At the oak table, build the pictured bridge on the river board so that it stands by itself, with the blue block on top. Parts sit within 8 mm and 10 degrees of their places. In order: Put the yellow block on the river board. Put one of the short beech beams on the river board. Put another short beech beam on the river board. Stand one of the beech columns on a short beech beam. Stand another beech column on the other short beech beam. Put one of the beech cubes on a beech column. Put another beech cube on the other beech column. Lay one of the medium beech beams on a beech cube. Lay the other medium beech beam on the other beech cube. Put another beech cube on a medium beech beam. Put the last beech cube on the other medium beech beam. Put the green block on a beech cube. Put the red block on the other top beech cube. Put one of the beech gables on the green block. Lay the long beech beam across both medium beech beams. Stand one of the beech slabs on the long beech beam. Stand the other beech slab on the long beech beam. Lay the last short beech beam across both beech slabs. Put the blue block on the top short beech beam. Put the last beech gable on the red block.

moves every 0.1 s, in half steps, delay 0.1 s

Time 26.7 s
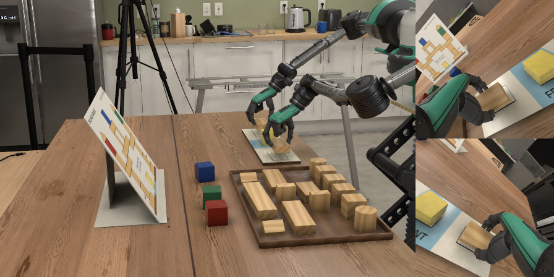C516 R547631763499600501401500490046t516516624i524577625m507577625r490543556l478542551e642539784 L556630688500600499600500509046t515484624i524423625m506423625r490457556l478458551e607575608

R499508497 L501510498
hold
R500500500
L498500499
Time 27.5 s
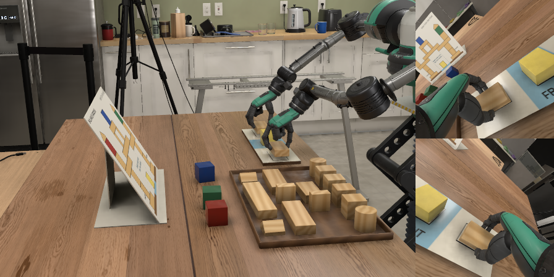C516 R547633763499600502400499490046t516516624i524577625m507577625r490543556l478542551e641540784 L556633688500600500600500509046t515484624i524423625m506423625r490457556l478458551e607576608

R498508499498500499500 L497506498
R497516498t501511498i499494499m499495499 L493514496t500489499i499506500m500505499
R497514498498500499500t500504500i500498500m500498500 L495514497t500496500i500502500m500502500
R498506499t500499500i500501500m500501500 L498506499t500501500i500499500m500499500
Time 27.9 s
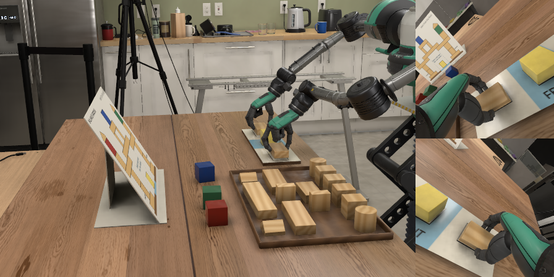C516 R547635763500600500400500490047t516516624i524577625m506577625r490543556l478542551e639541784 L555635688500600500600500509047t515485625i524423626m506423626r490457556l478458551e607576608

Rt500499500i500502500 Lt500501500i500498500
Rt500499500i500502500m500502500 Lt500501500i500498500m500498500
R500498500t500498500i500502500m500503500 Lt500502500i500497500m500497500
R500494500t500497500i500503500m500504500 L500494500t500503500i500497500m500496500
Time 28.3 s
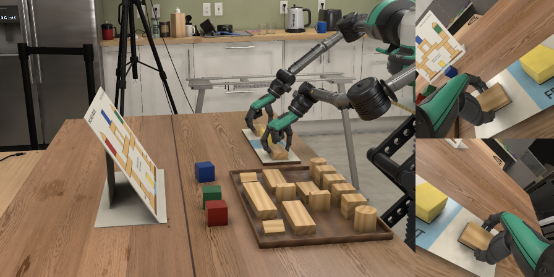C516 R547636763500600500400500490051t516514625i524579625m507579625r490543556l478542551e639541784 L555635688500600500600500509050t515486625i524421626m506421626r490457556l478458551e607576608

R501480498t500497500m500502500r500499501l500499501 L501478498
R502468492m500501500r500500503l500500503 L502460492r500501502l500501501
R508456475r500499504l500499504 L509448470r500502506l501502505
R513452454r500497505l501497504 L514446445r500502504l500502504e491484438
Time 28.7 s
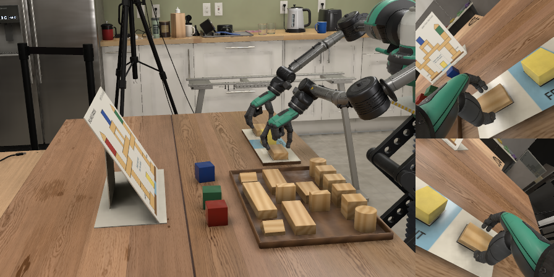C516 R547629760500600500400500490056t516511625i524582625m507582625r490543559l478542554e642539784 L556628685499600500600501509056t515489625i524418626m506417626r490458558l478459552e606575604

R519456434t500501500r500498506l501498505 L519458423r500501506l500500504e497488416
R521464422r500500503 L523472407r500501505l500501504e508494405
R526474415r500500503 L526486399l501501504e520496400
R524480414r500500502l500500502 L527492397e528494400
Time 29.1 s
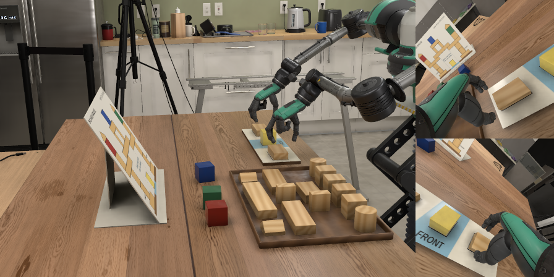C516 R552622744499600501400500490056t516511625i524582625m507582625r490541564l479539558e644538785 L560621666499600500600501509056t515489625i524418626m506417626r490460565l479461558e608573585

R524484414 L527498397r500500501e536492402
R525486412r500500501 L527500397l500500501e543488405
R525488412 L527498397e550482406
R525492412 L527500397e556478410
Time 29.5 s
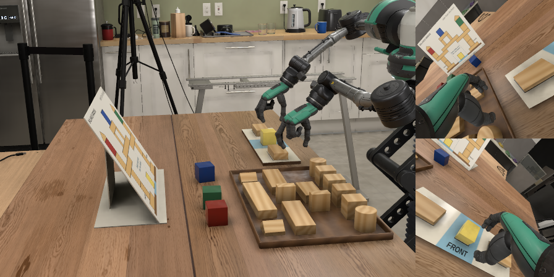C516 R556619726499600500400499490056t516511625i524582625m507582625r490541566l478539560e639540784 L566620644499600500600501509056t515489625i524418626m506417626r490460566l479461560e616570564

R525494412 L527500397e563474414
R525496412 L526498399e567468419
R527500413 L528498400e573464425
R525500412 L526498399e579458431
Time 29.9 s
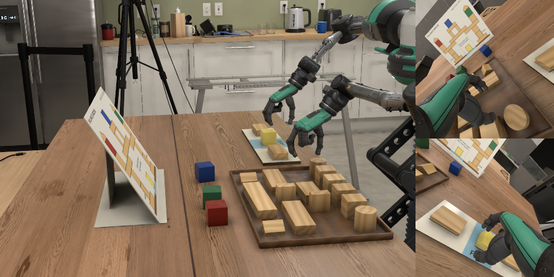C516 R561618706499600500400499490056t516511625i524582625m507582625r490541566l478539560e628545780 L571620622500600500600500509056t515489625i524418626m506417626r490460566l479461560e631564546

R525500412 L526498399e585452437
R525502412501500498500e432528454 L527498397e589448446
R527502413e431528447 L527498397e590444456
R525500412e433532441 L526498399
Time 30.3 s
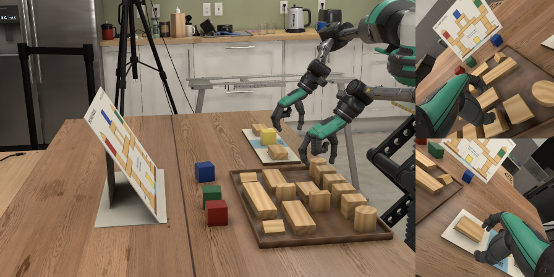C516 R566618687500600501400500491056t516511625i524582625m507582625r490541566l478539560e614551770 L577620600500600500600500509056t515489625i524418626m506417626r490460566l479461560e650553533

R525502412e437534434 L528498400
R525502412e441534427 L526498399
R525500412e446532423 L526498399
R525502412e452532417 L527500397
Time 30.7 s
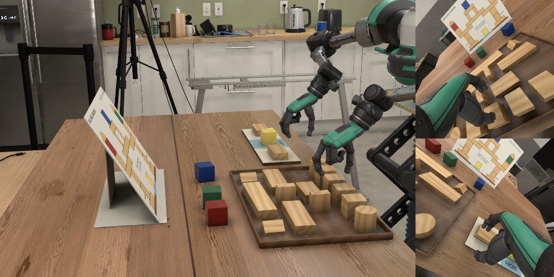C516 R571619670500600501400500491056t516511625i524582625m507582625r490541566l478539560e601558755 L581620581500600500600500509056t515489625i524418626m506417626r490460566l479461560e669540529

R525504412e458532414 L527498397
R526506415e467530412 L526500399
R525510417e474528415 L525506401
R523512423e483524420 L523510407
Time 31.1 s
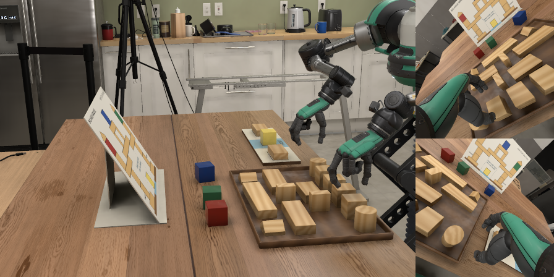C516 R576620651500600501400500491056t516511625i524582625m507582625r490541566l478539560e593565736 L587620559500600500600500509056t515489625i524418626m506417626r490460566l479461560e681531530

R516520442 L520518428
R510526464 L514526453
R505522484 L506522478
R502516497 L501516494
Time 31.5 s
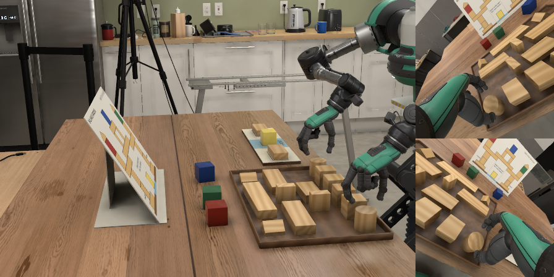C516 R579625640499600501400500490056t516511625i524582625m507582625r490541566l478539560e592569727 L591625545500600500600500509056t515489625i524418626m506417626r490460566l479461560e683529531

L500508500
R500504500 L500504500
R500502500
hold
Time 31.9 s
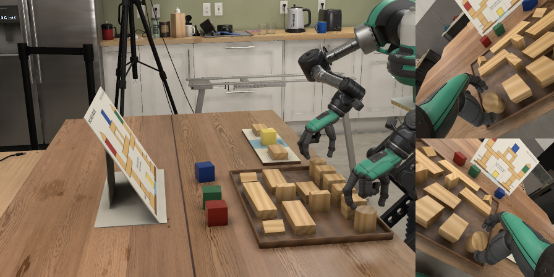C516 R579626640499600501400499490056t516511625i524582625m507582625r490541566l478539560e593570727 L591627544500600500600500509056t515489625i524418626m506417626r490460566l479461560e683529531

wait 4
L499498502
hold
hold
hold
R499510502 L499510502
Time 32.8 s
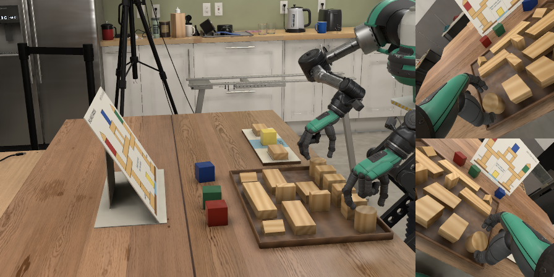C516 R579626640499600501400499490056t516511625i524582625m507582625r490541566l478539560e593570727 L590626545500600500600500509056t515489625i524418626m506417626r490460566l479461560e683529531

R499520502 L499520502
R500526500 L499526502
R500524500t499503500i500497500m500497500 L500526500t500498500i500503500m500503500
R502520501t499505500i500495500m500495500 L500520500t500495500i500505500m500505500
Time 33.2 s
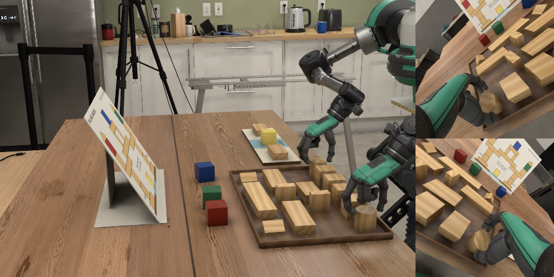C516 R579631640499600501400499490054t515512625i524581625m507582625r490541566l478539560e594572727 L590631545500600500600500509055t515489625i524419626m506418626r490460566l479461560e680532530

R502512501i500495500 L502512501i500505500m500505500
R500504500t500504500i500495500m500495500 L500504500t500496500i500505500m500505500
Rt500499500i500495500m500495500 Lt500496500i500506500m500506500
Ri500499500m499500500 Lt500501500i500506500
Rt501506499i499499500m500499499l500500499 Lt500496499i500502499m500502499
